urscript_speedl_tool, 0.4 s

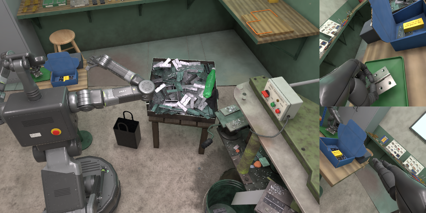R -431 1049 1272, -14 97 22, -50 -26 83, 29, tips 56 104 74, 27 143 97, 5 153 102, -17 142 102, -40 122 85. L -936 1161 1398, 1 100 1, -70 2 -72, 0, tips 17 -36 106, 19 -54 108, 6 -45 63, -10 -43 56, -22 -42 51. Base. Camera 2017, -2 74 67, 100 2 0

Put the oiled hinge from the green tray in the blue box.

speedl(in_tool([0.001, 0.000, -0.001, 0.00, 0.00, 0.00]), a=5) # right
rq_move(176) # right
set_thumb([0.000, 0.000, 0.000]) # right
set_index([0.000, 0.000, 0.000]) # right
set_middle([0.000, 0.000, 0.000]) # right
set_ring([0.000, 0.000, 0.000]) # right
set_little([0.000, 0.000, 0.000]) # right
speedl(in_tool([0.094, 0.044, -0.040, 0.00, -0.01, -0.43]), a=5) # left
rq_move(255) # left
set_thumb([0.000, 0.000, 0.000]) # left
set_index([0.000, 0.000, 0.000]) # left
set_middle([0.000, 0.000, 0.000]) # left
set_ring([0.000, 0.000, 0.000]) # left
set_little([0.000, 0.000, 0.000]) # left
set_base([0.000, 0.000, 0.000])
